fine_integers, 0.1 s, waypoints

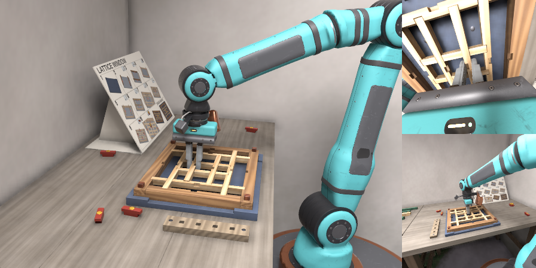R 470 111 841, 0 -1 -100, 99 -11 0, 13. Camera 398 1089 1264, 5 -95 -32, -100 -7 4
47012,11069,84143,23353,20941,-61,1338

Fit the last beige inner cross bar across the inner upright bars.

46979,11069,83035,23376,20997,-43,37
